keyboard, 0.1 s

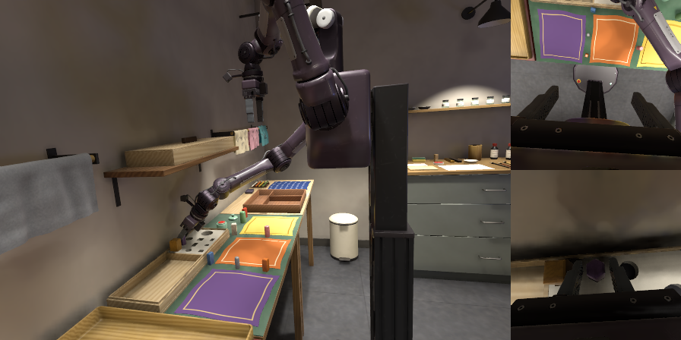R -339 453 1144, -62 76 17, 26 0 96, 39. L 2 -8 995, 0 100 0, 27 0 96, 110. Base. Camera 519, -1 17 99, 100 7 0

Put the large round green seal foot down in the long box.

R> r6
